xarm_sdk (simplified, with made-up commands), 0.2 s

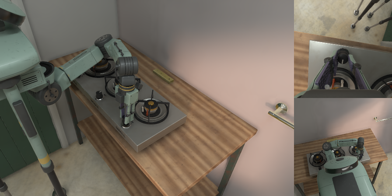R 451 -301 112, -10 -1 -99, -16 99 0, 29. Base. Camera 68 -924 840, 47 59 -65, 79 -62 1
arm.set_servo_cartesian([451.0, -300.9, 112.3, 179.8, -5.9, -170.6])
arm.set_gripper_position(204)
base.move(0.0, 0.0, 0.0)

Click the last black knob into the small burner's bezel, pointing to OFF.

arm.set_servo_cartesian([450.8, -301.3, 100.1, 179.6, -5.6, -170.5])
arm.set_gripper_position(133)
